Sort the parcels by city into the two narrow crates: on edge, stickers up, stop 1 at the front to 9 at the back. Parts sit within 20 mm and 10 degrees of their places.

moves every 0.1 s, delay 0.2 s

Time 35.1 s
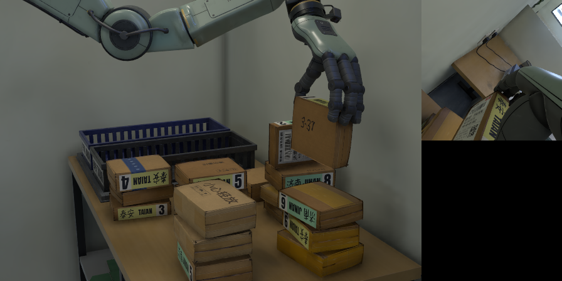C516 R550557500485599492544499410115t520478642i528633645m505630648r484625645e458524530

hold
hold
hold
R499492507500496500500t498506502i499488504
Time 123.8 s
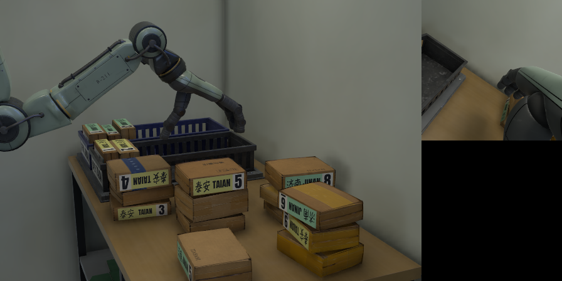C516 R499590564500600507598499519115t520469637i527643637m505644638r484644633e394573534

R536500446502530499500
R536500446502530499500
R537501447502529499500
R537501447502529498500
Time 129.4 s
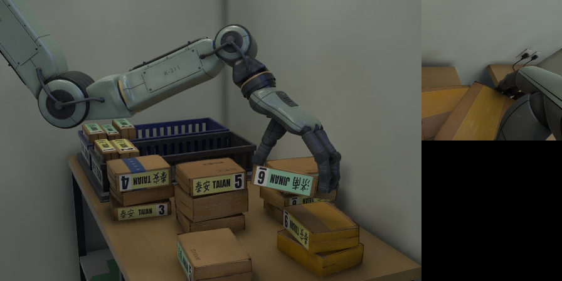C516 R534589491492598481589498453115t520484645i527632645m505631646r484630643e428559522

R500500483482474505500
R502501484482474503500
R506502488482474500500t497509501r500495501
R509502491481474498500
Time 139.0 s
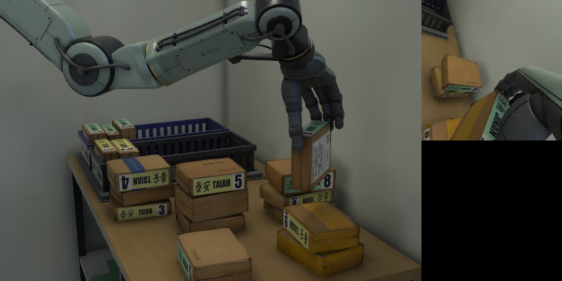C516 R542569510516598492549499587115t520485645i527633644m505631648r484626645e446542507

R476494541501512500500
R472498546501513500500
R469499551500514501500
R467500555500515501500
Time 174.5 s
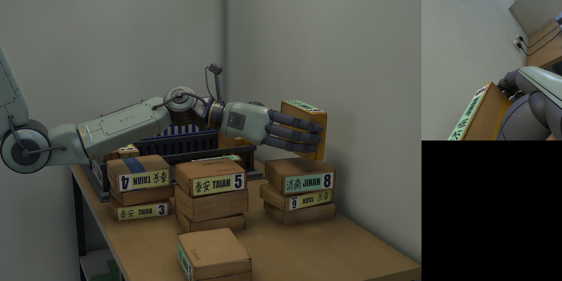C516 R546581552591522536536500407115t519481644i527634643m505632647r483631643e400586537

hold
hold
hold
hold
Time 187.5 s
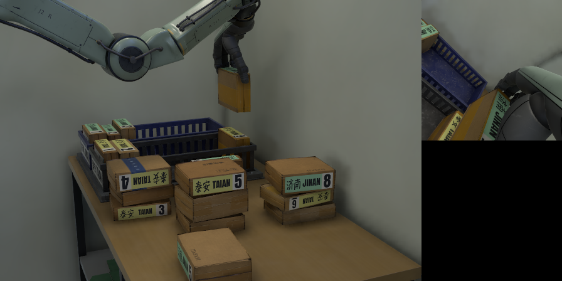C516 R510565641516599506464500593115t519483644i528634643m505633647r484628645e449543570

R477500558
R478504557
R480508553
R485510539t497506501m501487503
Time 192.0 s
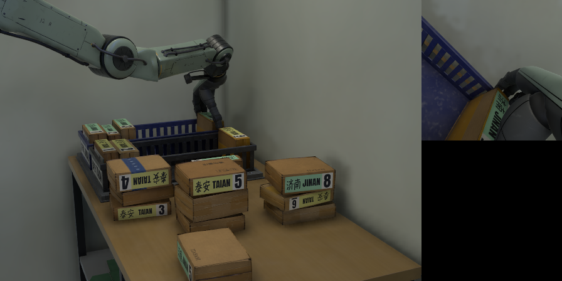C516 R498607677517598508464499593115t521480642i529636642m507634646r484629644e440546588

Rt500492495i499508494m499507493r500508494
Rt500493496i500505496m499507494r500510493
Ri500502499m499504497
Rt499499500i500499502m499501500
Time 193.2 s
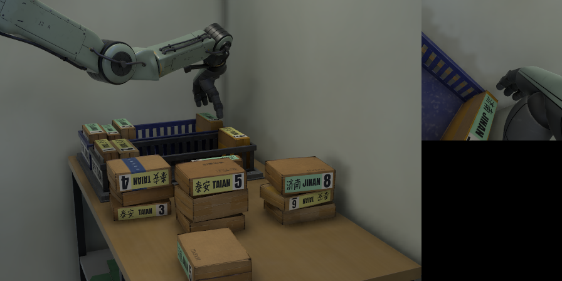C516 R499595670517598506471499596115t519471638i528641639m505641640r484641636e439551585

R502494458499513504500t500498499i500502499m500502499r500502498
R504496450499516505500
R506500441499519505500
R508501438499521505500
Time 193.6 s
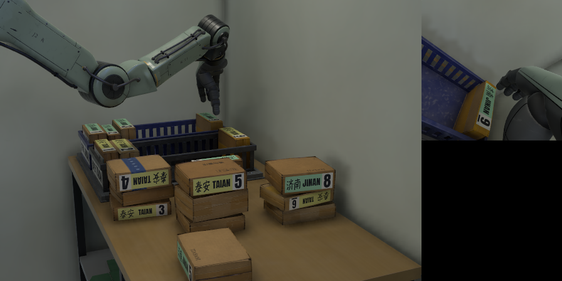C516 R500592653513599503489498599115t519470638i528642638m505642639r484643635e435564574

R510501438500521506500
R512501439500521506500
R515501439500521505500
R517501441501521505500
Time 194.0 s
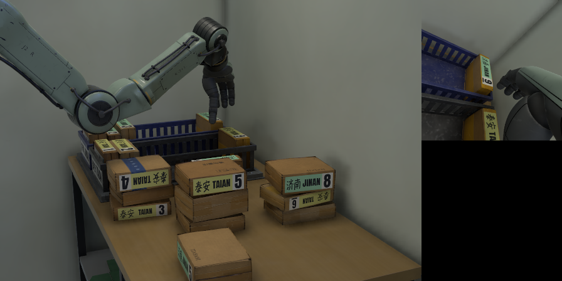C516 R504592626506600501521498598115t519470637i528643638m505643639r484643634e431574559

R519501441501521505500
R522500442501521505500
R524500444502521505500
R526501446503521504500
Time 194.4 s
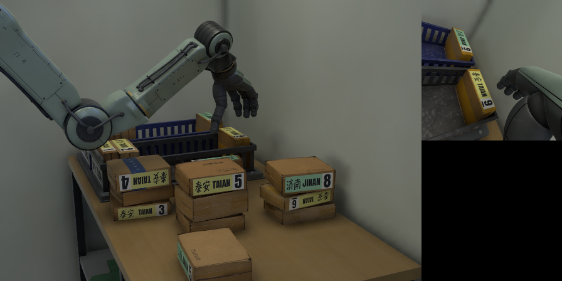C516 R513592600499600503551498586115t519470637i528643638m505643639r484643634e431578547

R527501447503521503500
R529500447503521503500
R532500448503520503500
R534500450503520502500
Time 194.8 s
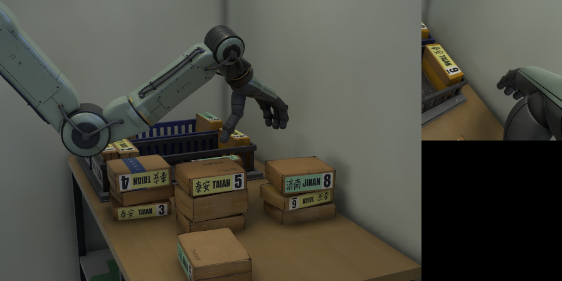C516 R525592577495599509576498565115t519470637i528643638m505643639r484643634e434578537

R535501452503521502500
R535505455504520501500
R533509460504518500500
R525512471502513500500
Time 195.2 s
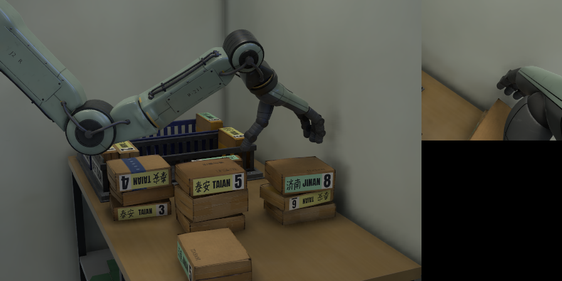C516 R541593556495598517592498538115t519470637i528643638m505643639r484643634e440574530

R516510484501508500500
R507506494
hold
R500500501
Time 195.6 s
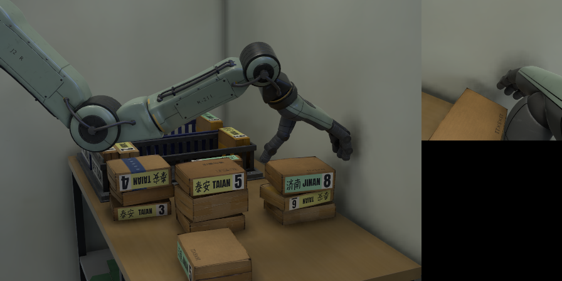C516 R549597547496598521597499525115t519470637i528643638m505643639r484643634e442571526

hold
R500501501
R500504501
R499508502
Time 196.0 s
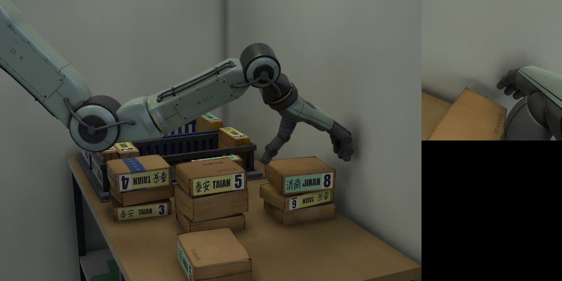C516 R549598548497598521597498525115t519470637i528643638m505643639r484643634e442572527

R499515504
R499519505
R499516504
R499509502500501499500
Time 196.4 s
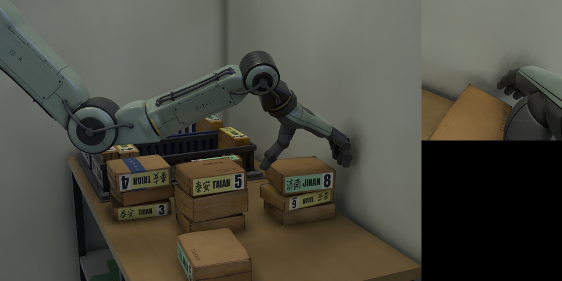C516 R549604549496598521597498525115t519470637i528643638m505643639r484643634e440573527

R499504500
R499501500
hold
Rt500502501i500496502m500497502r500499501
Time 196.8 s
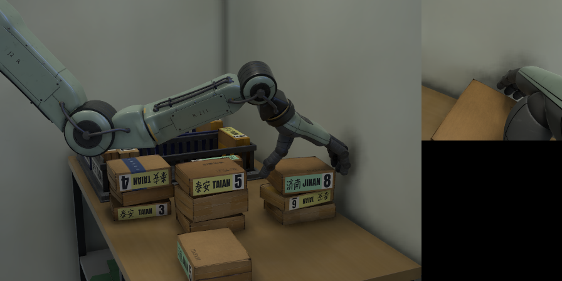C516 R548606550498598521597497524115t519470637i528643638m505643639r484643634e439574528

Rt500505503i500494504m500494504r500496504
Ri500494504
Ri500496503m500495503r500495504
Ri500495503m500495503r500494504
Rt500501501i500495503m500495503r500494504
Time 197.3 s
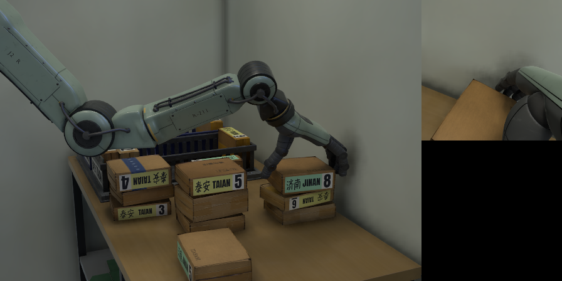C516 R548606550498598521597497524115t519475640i527636643m505636643r484638639e439574528

Rt500503502i500495503m500496503r500494504
Rt500504502i500496503m500496503r500494503
Rt500504502i500501499m500496503r500493503
Rt500504503m500495503r500494502
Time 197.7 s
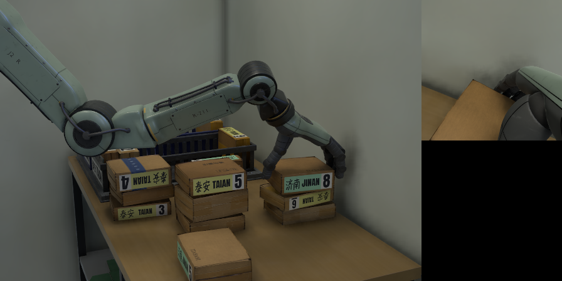C516 R548606550498598521597497524115t519477642i527632646m505631647r484631643e439574528

Rt500504503m500494502r500495501
Rt500502501m500494501r500501500
Rt500507502i500498501m500499500r500501500
Rt500513503i500495502m500497500
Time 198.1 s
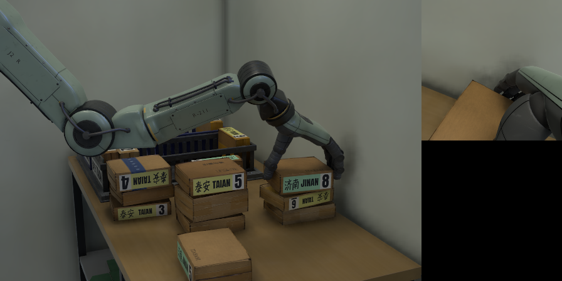C516 R548606549497598521597497524115t519479644i528633644m505627649r484627644e439574528

Rt500517504i499492503m500495501r500497501
Rm500493501
Rt499513503i500494502m500491501r500496501
Rr500496501
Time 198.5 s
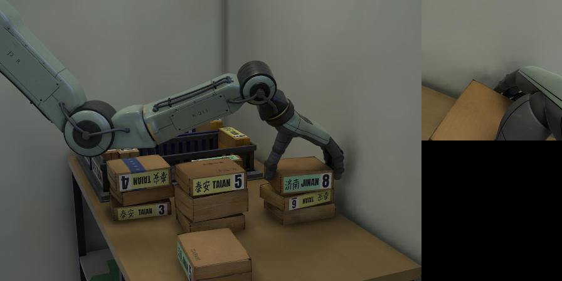C516 R548606549498598521597497524115t520485646i527630646m505628649r484628645e439574528

Ri500494502
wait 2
R501494500
R500485499499499500500t497511502
R498472491497497499500
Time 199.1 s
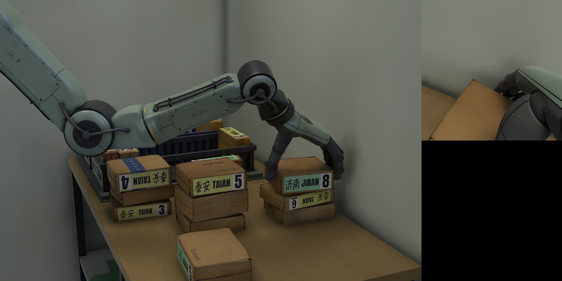C516 R548605549497598521597498524115t520486646i527630645m505628649r484628645e439574528

R495464479493494498500
R491469462488488496500
R489481447483482494500
R489492439481479492500t496510501i500493502m501490501r501495501
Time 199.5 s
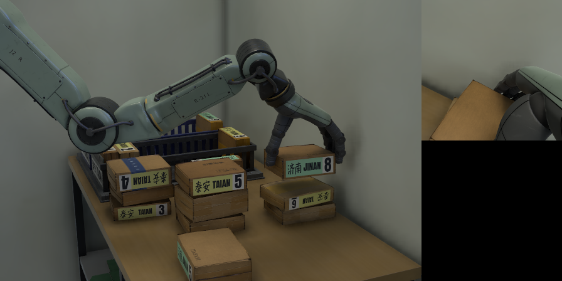C516 R546592536501600506592497538115t520486646i527630645m505628649r484628644e442572524

R491497438480478490500
R493500441481478488500
R495500446482478487500
R496500452483479486500
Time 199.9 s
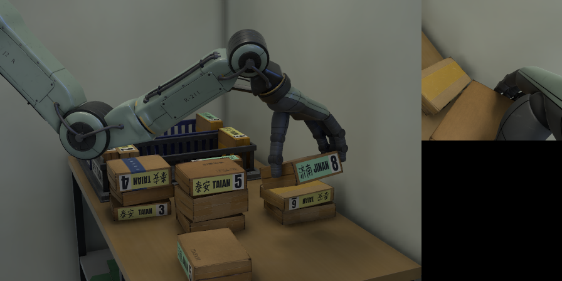C516 R544591509521596481574497568115t520487646i527630645m505628649r484628644e439573515

R496501458485479484500t496508501
R495502465487479483500
R494501470488479482500
R491502476490479481500
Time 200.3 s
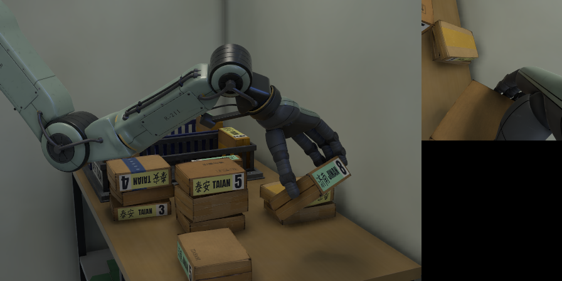C516 R544591491552581474547498588115t520486646i527630645m505628649r484628644e432577507

R489502482491479481500
R485503488493479480500
R480504493495479479500
R476511496497480479500
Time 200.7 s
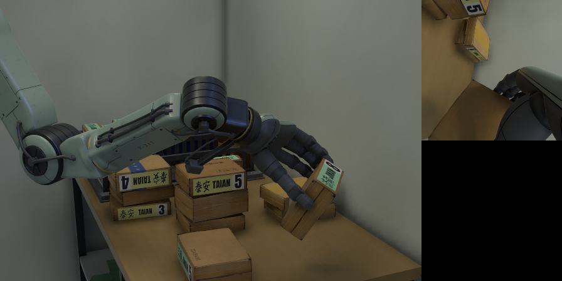C516 R539592484581558488516499599115t519486646i527630645m506628649r484627644e422581502

R473521500498481481500
R476531502499485485500
R484539502500490490500
R491536502500495495500
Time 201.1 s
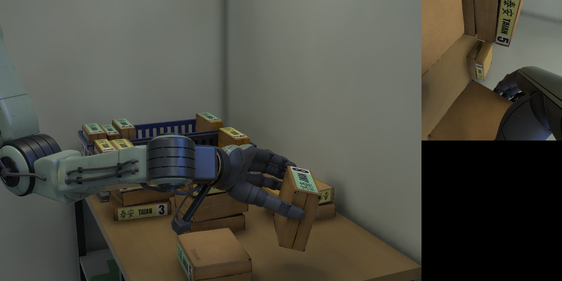C516 R530599484593536508492499600115t519486646i527630645m506628649r484627644e413585500

R497524501
R499512500
hold
hold
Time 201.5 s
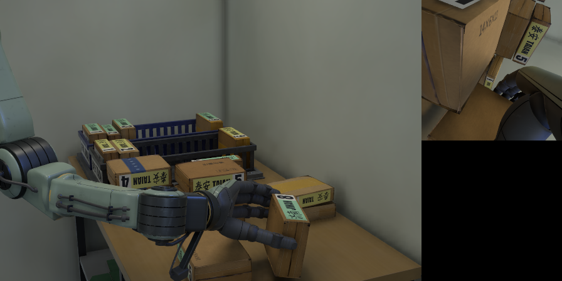C516 R528611485594532512487499599115t519486646i527630645m506628649r484627644e412586500

R500499500
hold
R500500500
R499502500499499500500
R498505499
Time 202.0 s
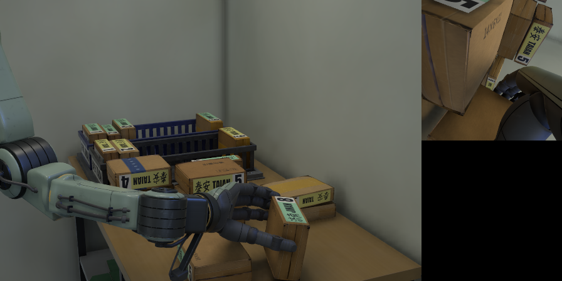C516 R528611485594532512487500599115t519486646i527630645m506628649r484627644e412586500

R498507499499499499500
R498507500499498499500
R498505500t497508501i501494502m500490502r499496501
R499502500499499500500t499504501i500497501m500495501r500498501
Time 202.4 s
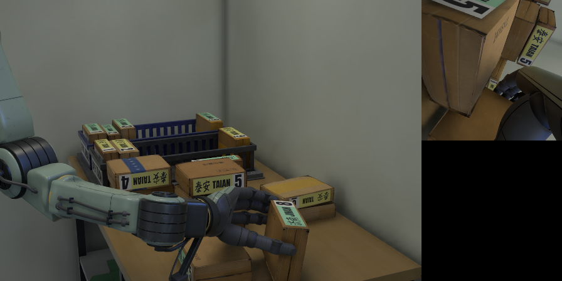C516 R527614485594532514485501599115t519486646i527630645m506628649r484627644e412585499

R499500500499500500500t500499500i499500500m500500499r501500500
R498499500i500501500m500501500r500501500
R497499501t499500499i500501499m500501499r500501499
R497498501t499500499m500501499r500501499
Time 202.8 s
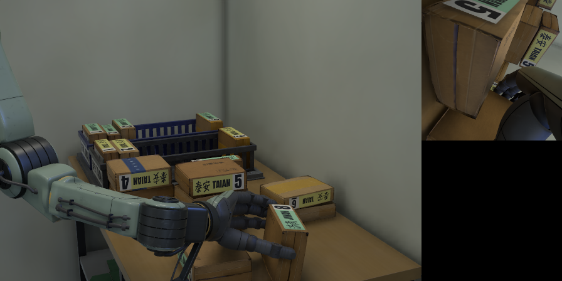C516 R527614484594532514485502599115t520484645i527631645m506629648r485629644e412585499

R496497500t499499499i500501499m500501499r500502499
R497498500t498494496i500506496m500506496r500506496
Rt499489493i500512492m500511492r500508494
Rt504487493i500513490m500511492r500507494
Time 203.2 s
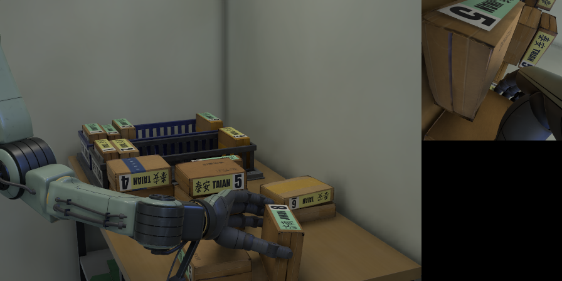C516 R525614485594532514485503599115t520483644i528633644m506631647r485630643e411586500

Rt500493496i500508495r499509494
Rt499497498i500502499
R499495500i500498502
R499488500i500497503
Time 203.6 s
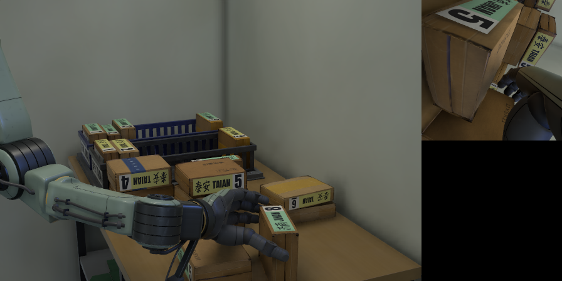C516 R525614485594532514485502599115t520470637i528646635m506643639r484642635e411586500

R500478501500502501500
R501466501500506502500
R501466503500513504500
R501476505500520507500
